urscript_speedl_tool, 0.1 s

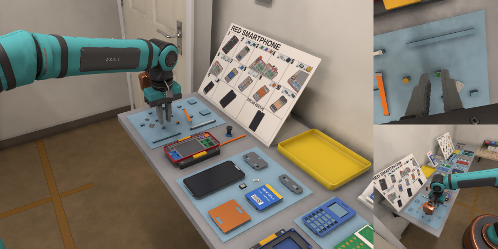R -76 552 832, 1 100 0, -86 1 -51, 17. Camera 594, 0 57 82, 100 0 0

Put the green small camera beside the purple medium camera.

speedl(in_tool([0.000, 0.000, 0.000, 0.00, 0.00, 0.00]), a=5)
rq_move(216)
